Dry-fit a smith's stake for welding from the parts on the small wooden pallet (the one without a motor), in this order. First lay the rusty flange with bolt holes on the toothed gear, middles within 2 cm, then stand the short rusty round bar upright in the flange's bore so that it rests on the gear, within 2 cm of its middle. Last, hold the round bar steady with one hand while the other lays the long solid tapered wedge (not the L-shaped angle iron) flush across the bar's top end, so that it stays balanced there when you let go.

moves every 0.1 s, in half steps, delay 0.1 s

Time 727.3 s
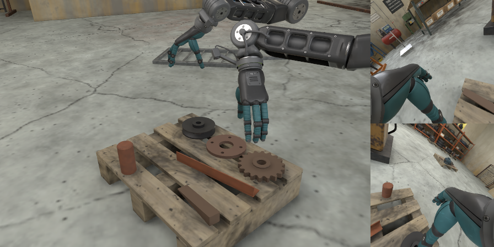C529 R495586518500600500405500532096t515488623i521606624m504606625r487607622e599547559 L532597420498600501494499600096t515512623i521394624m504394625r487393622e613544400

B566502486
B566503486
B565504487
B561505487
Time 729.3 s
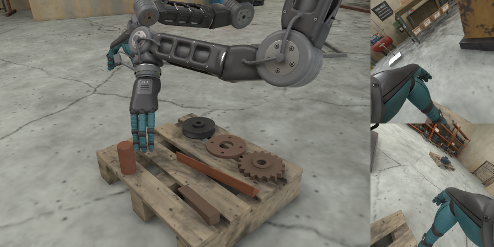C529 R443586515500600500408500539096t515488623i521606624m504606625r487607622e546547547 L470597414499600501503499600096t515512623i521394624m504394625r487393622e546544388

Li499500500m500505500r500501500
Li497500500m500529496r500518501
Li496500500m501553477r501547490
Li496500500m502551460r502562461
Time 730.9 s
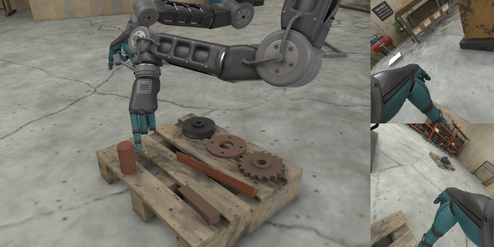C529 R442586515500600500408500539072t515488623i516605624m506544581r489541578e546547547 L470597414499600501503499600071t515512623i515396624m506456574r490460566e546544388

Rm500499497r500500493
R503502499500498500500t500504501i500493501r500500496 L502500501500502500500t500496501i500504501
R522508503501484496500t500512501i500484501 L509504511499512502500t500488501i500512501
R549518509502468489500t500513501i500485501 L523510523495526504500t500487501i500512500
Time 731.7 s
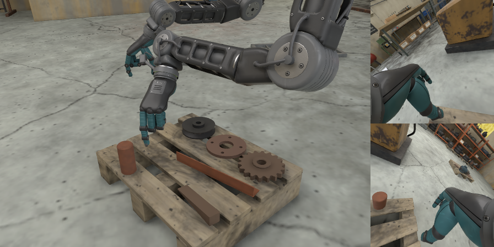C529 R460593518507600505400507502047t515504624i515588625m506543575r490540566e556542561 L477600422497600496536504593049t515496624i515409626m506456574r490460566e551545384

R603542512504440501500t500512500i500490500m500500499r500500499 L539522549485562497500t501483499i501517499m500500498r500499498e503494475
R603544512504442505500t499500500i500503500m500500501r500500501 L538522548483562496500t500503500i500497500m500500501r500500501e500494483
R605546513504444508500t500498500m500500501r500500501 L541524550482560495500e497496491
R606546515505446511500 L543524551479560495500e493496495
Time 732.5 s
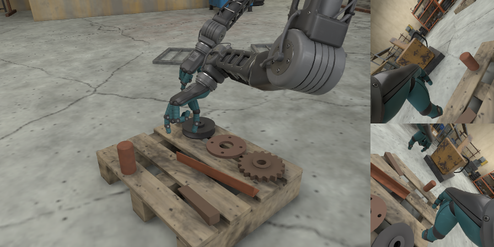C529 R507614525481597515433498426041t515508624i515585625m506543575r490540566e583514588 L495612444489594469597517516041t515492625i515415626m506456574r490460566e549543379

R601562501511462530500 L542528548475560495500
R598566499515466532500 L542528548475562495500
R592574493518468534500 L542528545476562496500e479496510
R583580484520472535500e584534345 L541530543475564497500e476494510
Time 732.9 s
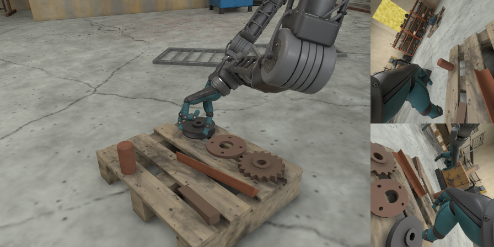C529 R525625526458590516453494412041t515508624i515585625m506543575r490540566e601515575 L503617453477589460596513474041t515492625i515415626m506456574r490460566e548543381

R564582474521476536500e546544345 L539532541477564499500e479496513
R543578469521482536500 L538532543478564500500e479496513
R528566470519486532500 L537532545480564501500e478494514
R518552474516492526500 L537534545482566502500e478494514
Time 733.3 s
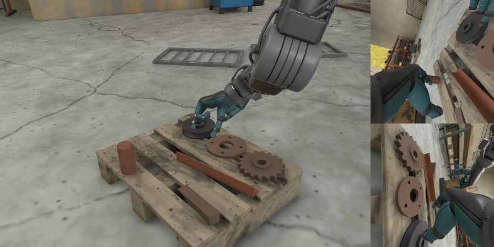C529 R538643519431570519471498404041t515508624i515585625m506543575r490540566e611526537 L512624464456580461568502427041t515492625i515415626m506456574r490460566e542542385

R509530487511496515500e477526463 L536536544485566504500e477494513
L537538542487566505500
L536540539490566508500e494500508
R501500503 L536542539496566509500e509504501
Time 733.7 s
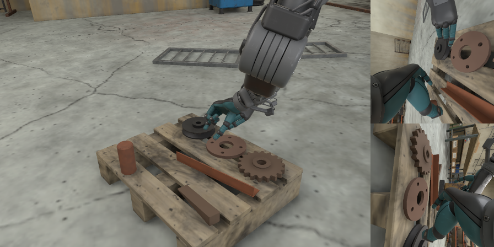C529 R539647517426564521473500404041t515508624i515585625m506543575r490540566e608530532 L517631472438575476531495405041t515492625i515415626m506456574r490460566e538541387

L532542531499562512500e514506500
L527540528502558511500e521508502
L520540528507554512500e524510504
L518540527509552511500e519510511
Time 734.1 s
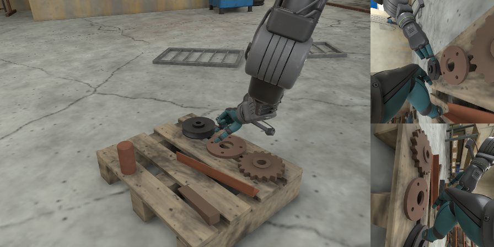C529 R539647517427564521473500404041t515508624i515585625m506543575r490540566e608529532 L523640481428569506486494401041t515492625i515415626m506456574r490460566e541542388

L517534521510544507500e508506517
L513526513511534502500e494500520
L505514506507520500500e491498516
L501506503e495500507
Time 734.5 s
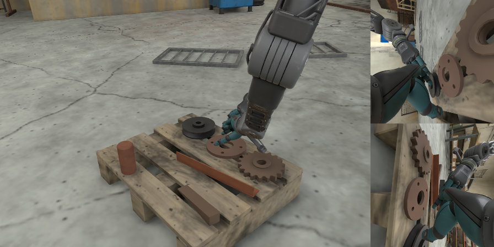C529 R539647518427564521473500404041t515508624i515585625m506543575r490540566e608529532 L527647486431564533457500410041t515492625i515415626m506456574r490460566e543544393

hold
hold
hold
hold
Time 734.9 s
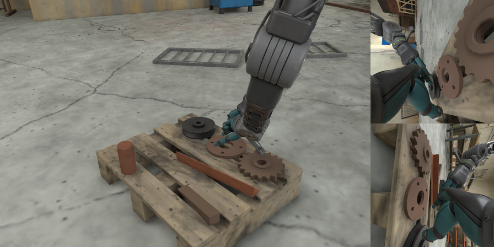C529 R539647518427564521473500404041t515508624i515585625m506543575r490540566e608529532 L527647486431564533457500410041t515492625i515415626m506456574r490460566e542544393

R500504500 L498502499
R500516500e498516499 L498514499e498514499
R497530501e500530500 L500530500e498530499
R497534501e502536501 L502536501e499538497
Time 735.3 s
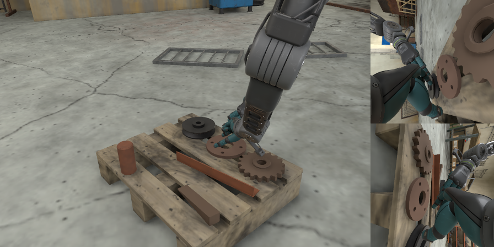C529 R539650518427565521473500404041t515508624i515585625m506543575r490540566e608531532 L526649486431564533457500410041t515492625i515415626m506456574r490460566e542545393

R500526500e502528501 L502526501e499530497
L500512500e499514497
Le500502500
hold
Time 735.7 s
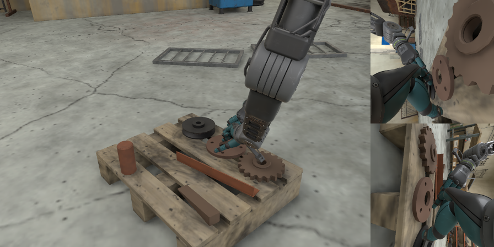C529 R539654518427564521473500404041t515508624i515585625m506543575r490540566e608537532 L527654486431564533457500410041t515492625i515415626m506456574r490460566e542551393

hold
hold
R502514489499500502500e487512498 L505516506e512506518
R502530479e473522496 L509532511500502500500e523512537
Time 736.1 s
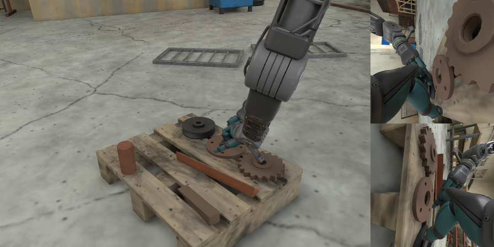C529 R539655517426564521473500404041t515508624i515585625m506543575r490540566e607537532 L527655486431564533457500410041t515492625i515415626m506456574r490460566e543551394

R500534483e468526493 L509536511
R500532493e471522492 L504532508
R499530497e470522494 L501530503e521508536
R498528499 L500528500
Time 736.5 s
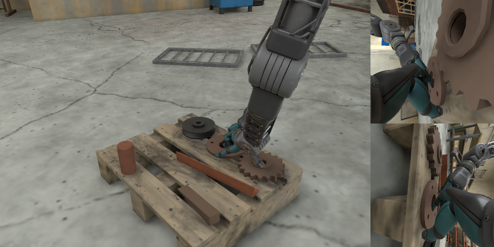C529 R539662514426564521473500404041t515508624i515585625m506543575r490540566e601543530 L528662488431564534456500410041t515492625i515415626m506456574r490460566e547553403

R501516498 L504518498
hold
R500508500t504500500 L499506497i501499500
Rt505500500i503501500 Lt504499500i501498500
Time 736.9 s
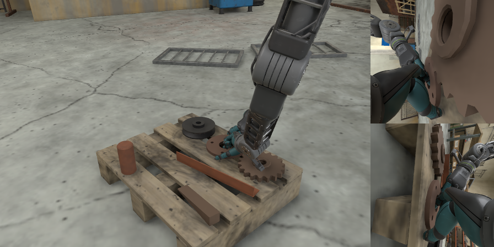C529 R539663514426563521472499404042t511507624i513585625m506543575r490540566e598544530 L528664488431564534456501410042t512493624i514415625m506456574r490460566e549553406

R500506500
Rt505506501i503493501 Lt504494500i501505500
Rt504512501i502487501 Lt503488500i501512500
hold
Rt504510500 Lt504489500i502512500
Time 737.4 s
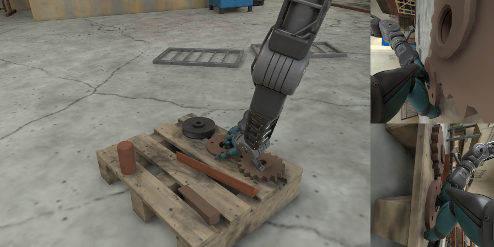C529 R539663514425563520473499404034t511514625i513582626m506543575r490540566e599544530 L528664488431564534456501410033t511486624i513421625m506456574r490460566e549553406

Rt504508500i502489500 Lt504502500i502513500
Rt504496500i502488500 Li502513500
Ri502489500 Lt503496500i502506499
Ri502485499 Lt504480498i503516496m500500498r500500497
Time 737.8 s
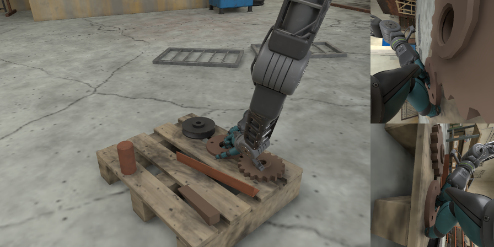C529 R539663514425563520473498404033t511514624i513580626m506543574r490540566e598544530 L528664489431564535456501410032t512488624i514426626m506456574r490460566e549553406

Rt504506500i503490499m500501500r500500499 Lt505468494i505527492m500500497
Rt505521497i504479495m500500498r500500497 Lt505467492i505532489m500500497r500500497
Rt505533493i505468491m500500497 Lt505467491i506535488m500500497r500500497
Rt506534491i506467489m500500497r500500497 Lt506466491m500500497r500500497
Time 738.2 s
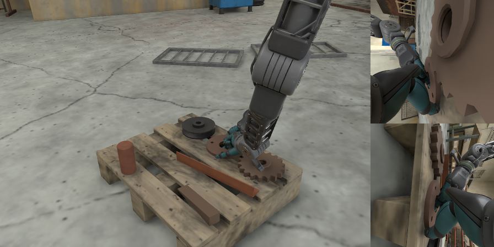C529 R539663514425563520473498404027t512517624i514575625m506543572r490540564e598544530 L528664488431564535456501410027t513484624i515427625m506456570r490460562e549553406

Rt506533491i506466489m500500497r500500497 Li505533489m500500497r500500497
R503504502m500500497r500500497 L503508492i501533488m500500497r500499497
R503500502m500500497r500500497 L503506492
Rm500500497r500500497 L501500496t506466490m500500497r500499497
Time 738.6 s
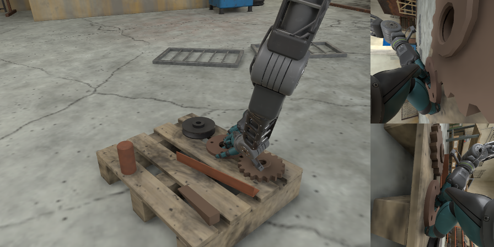C529 R538663514425563520473498404026t513517624i515575625m506543569r490540561e599544530 L528664488432564535455501410027t512484624i514427625m506456567r490459559e548553405

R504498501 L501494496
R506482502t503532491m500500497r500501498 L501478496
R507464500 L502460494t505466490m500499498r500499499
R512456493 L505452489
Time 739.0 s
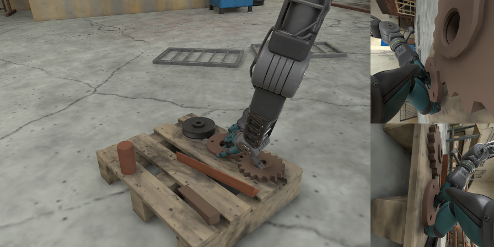C529 R539659514426564520473499404026t514518624i517575625m506543565r490541558e603541531 L529660488432565534455500411027t514483624i515426625m506456564r490458556e547553399

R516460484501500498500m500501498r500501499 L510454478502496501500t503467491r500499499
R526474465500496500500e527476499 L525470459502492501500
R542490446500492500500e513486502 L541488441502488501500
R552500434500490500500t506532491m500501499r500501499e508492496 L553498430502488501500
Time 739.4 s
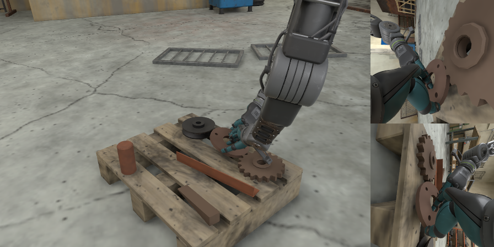C529 R544654507425564518476500403000t514534621i518553620m506544563r490542557e609536532 L534654480430565531459500409000t516461620i518451618m506455563r490457555e552552386

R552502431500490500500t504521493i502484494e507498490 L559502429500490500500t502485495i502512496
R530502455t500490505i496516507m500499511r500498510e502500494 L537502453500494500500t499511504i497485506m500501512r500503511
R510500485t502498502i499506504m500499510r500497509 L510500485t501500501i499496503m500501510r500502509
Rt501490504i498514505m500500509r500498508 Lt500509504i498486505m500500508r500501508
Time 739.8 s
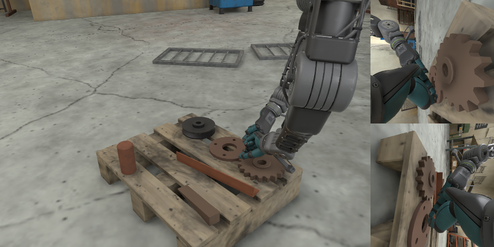C529 R552654497425564515481500402000t514537622i517555623m506543569r490541562e610535530 L543654469429565528463500407000t515464622i517445622m506457569r490460561e557552379

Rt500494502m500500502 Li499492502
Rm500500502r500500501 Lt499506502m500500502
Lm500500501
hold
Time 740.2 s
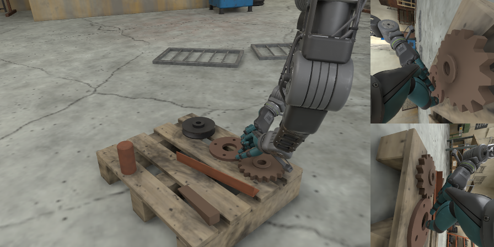C529 R551654498425564515481500402009t515530625i515564626m506544574r490540566e610535530 L542654470429564528463500407009t515470625i516436625m506456574r490460566e557552379

hold
hold
R490498515499502494500t500494500i500506500 L488498511497502493500t500508500i499492501
R483498525497504486500t500482500i500518500 L479496517493504488500t500520500i499480501
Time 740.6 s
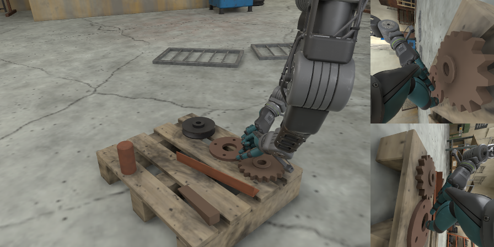C529 R551654499426565515480500402011t515528625i516566626m506544575r490540566e610535531 L542654471430566528463500407012t515472625i515434625m506456574r490460566e557551379

R478498536496506481500t500479500i499520500 L467496523491506484500t500520500i499480500
R472496544495506479500 L461496532492506480500
R472494544493506478500 L459496532490506479500
R473496542495506479500 L464496531492506480500e464496517
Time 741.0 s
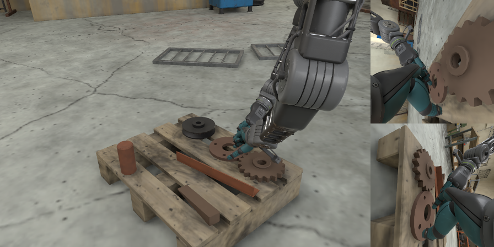C529 R546654507437576515476500403041t515508625i515585626m506544575r490540566e610533543 L534654476441576526459499409041t515492625i514414625m506456574r490460566e554551380

R480498533495506482500 L475494526495506482500e441490523
R483498522496504488500 L479496517495504487500e435486524
R489498512498502492500 L487498508496502492500e458490515
Le483496508
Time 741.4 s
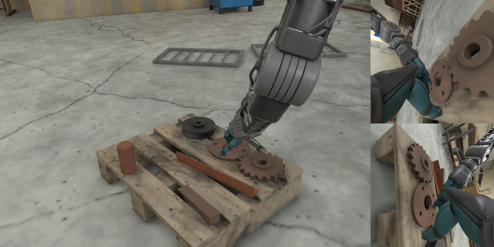C529 R542653512446583515473500404042t515507625i515585626m506544575r490540566e607533552 L530653481449583525456500410042t515492625i514414625m506456574r490460566e542549384

hold
hold
R500500500
hold
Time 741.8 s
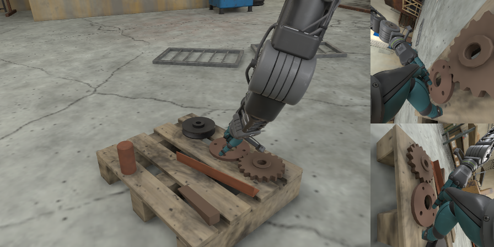C529 R543653512446583515473500404042t515507625i515585626m506544575r490540566e607533552 L531653480450583524457500410042t515492625i514414625m506456574r490460566e542549385

R494500501 L496500499
R494500501 L496500499
hold
hold
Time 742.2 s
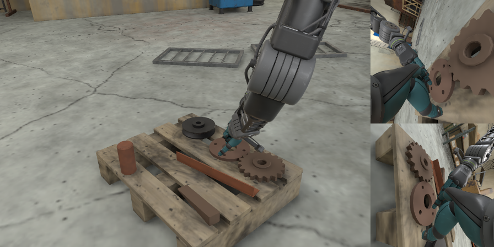C529 R542653513446583515473500404042t515507625i515585626m506544575r490540566e606533552 L530653480450583524457500410042t515492625i514414625m506456574r490460566e542549384

hold
hold
R497514493 L501514513
R495530487 L501530523
R495534489 L502534518
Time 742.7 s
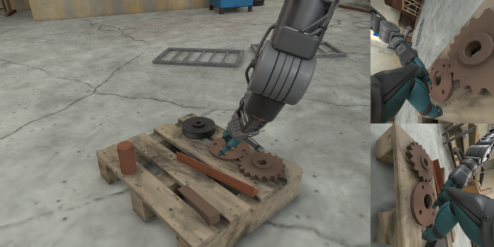C529 R541656512446583515473500404042t515507625i515585626m506544575r490540566e605535550 L530655482450583525456500410042t515492625i514414625m506456574r490460566e547551388

R499530494 L500532510
R501530498 L500532500
R500528500 L502530497
R499516502 L501518496
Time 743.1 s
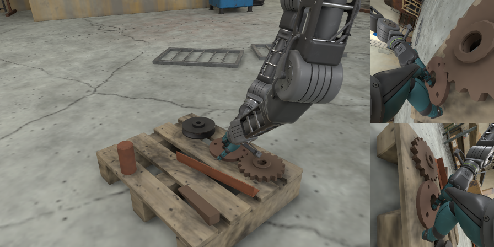C529 R541662510446583515473500404042t515507625i515585626m506544575r490540566e602538547 L530662484450583525456501410042t515492625i514414625m506456574r490460566e560555393

Rt502501500i502501500 L496506499
Rt504501500 Lt504498500i501500500
Ri503501500 Lt505498500i502500500
Rt504507500i503494500 L494504498t504493500i501507500
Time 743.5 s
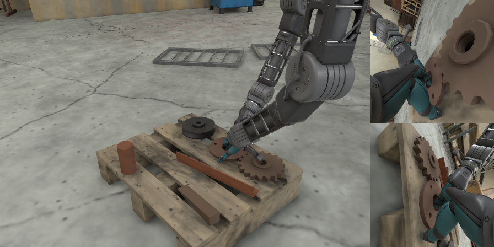C529 R541663510446583515473500404043t512507624i513585625m506544575r490540566e601539546 L531663484450583525456500410044t512494624i514414625m506456574r490460566e564556396

Rt503512500i502487500 Lt503487500i501513500
Li501514501
R498508503t503512500i502487500 Lt503488500i501513500
Rt503510500i502488500 Lt503490500i501513500
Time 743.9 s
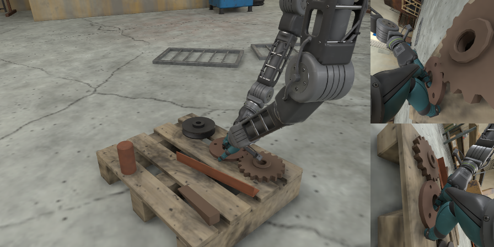C529 R541663510446583515473499404033t512514624i513580625m506544575r490540566e601539546 L531663484450583525456501410032t512486624i514421626m506456574r490460566e564556396

Rt503510500i502487500 Lt503503501i501514500
Rt504497500 Lt504491499i503513498m500500499r500500499
Ri502486500 Lt504477496i504523494m500500497r500500497
Rt503506500i502491499m500500499 Lt505464491i505530489m500500497
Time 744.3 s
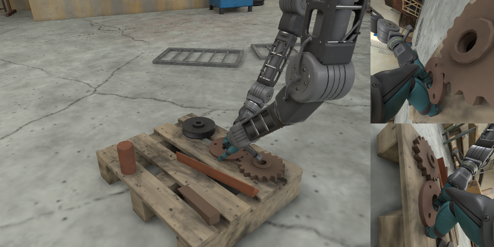C529 R541662510445583514473499404030t512516624i513578626m506544574r490540566e601539546 L531663485450583526456501410030t512486624i514426626m506457574r490460565e565556396

Rt504522497i504482496m500500497r500500498 Lt505467492i505531490m500500497r500500497
Rt505535491i505471491r500500497 Lt506466491i506535489m500500497r500500497
Rt506535490i506467489m500500497r500500497 Lm500500497
Ri506465489m500500497r500500497 Lm500500497r500500497
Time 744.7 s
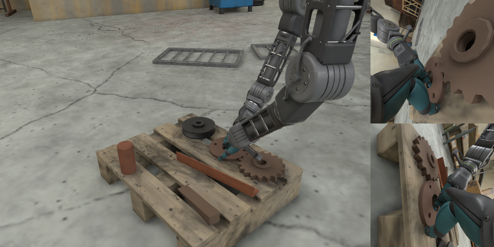C529 R541662510445583514473499404027t512518624i514576625m507544571r490540563e601539546 L531663484450583526456501410028t512484624i514426625m506456569r490460561e565556396

R502504504t505533490m500500497r500500497 L498502496
R502500504m500500497r500500497 L498500496m500500497r500499497
hold
Rm500500497r500501497 Li505535488m500500497r500499498
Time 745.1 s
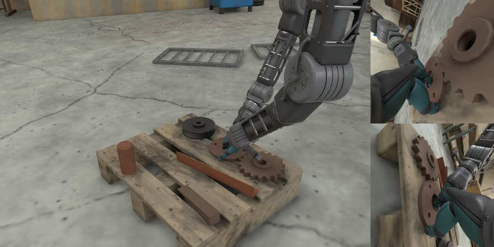C529 R540662510446583515473499404026t513519624i515576626m507544567r490540560e601539547 L530663484450583526456501410027t513483624i515425626m506456565r490459558e564556395

hold
Rm500500497r500501498
Lm500499499r500499499
R503500502m500501498r500501499 L502500497
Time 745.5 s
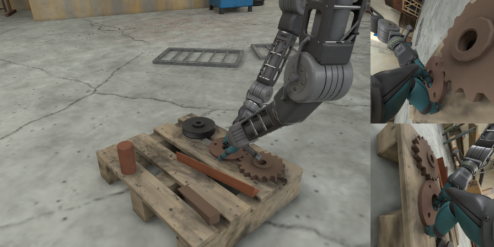C529 R540662510446583515473499404026t514519624i515576626m507544564r490541557e601539547 L530663484450583526456501410027t514483624i517425626m506456563r490458556e564556395

R502488504 L500488500
R502476504 L501474503
R502468504r500501499 L499466504
R498466503 L500468500
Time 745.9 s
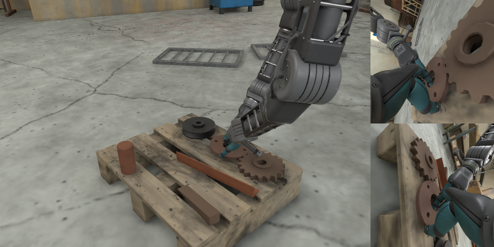C529 R541659511446583515473500404027t515519624i516576626m507545563r490542557e602538548 L530659485450583525456500410027t514483624i518425626m506455563r490457556e556554392

R495466504 L498470499
R499464502 L500470500
R503472502 L503474499
R503484502
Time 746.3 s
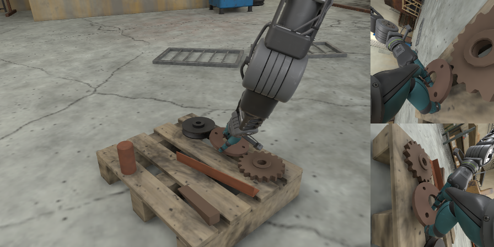C529 R540652511446583515473500404027t514519624i516576626m507545563r490543556e606533552 L530653484449583525457500410027t514482624i518425626m506455563r490457556e539548388

hold
L498498499
hold
R502490497498500496500 L501492496498500496500t505468490
